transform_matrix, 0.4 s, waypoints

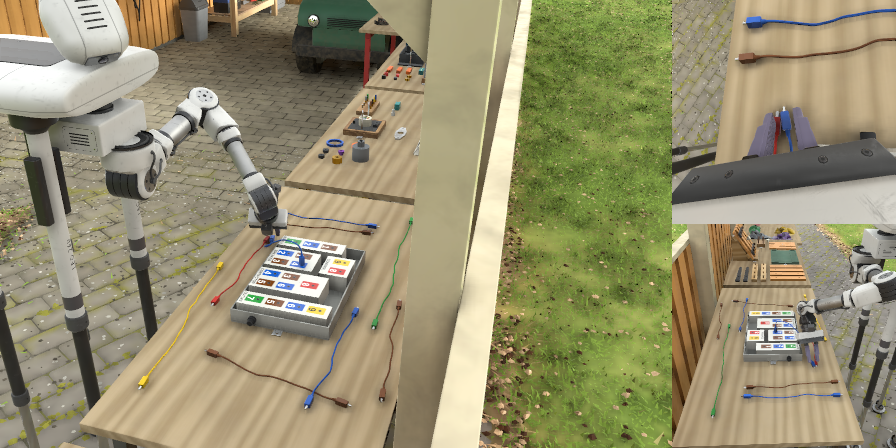R 496 307 35, -13 59 -80, 97 23 0, 26. Base. Camera 1152 -1315 1026, -24 84 -48, 96 28 2
matrix: -0.182 0.974 -0.133 0.496 0.776 0.225 0.588 0.307 0.603 0.004 -0.797 0.035; gripper: 0.026
base: 0.000 0.000 0.000

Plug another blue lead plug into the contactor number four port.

matrix: -0.183 0.976 -0.120 0.496 0.792 0.218 0.570 0.305 0.583 0.009 -0.813 0.021; gripper: 0.000
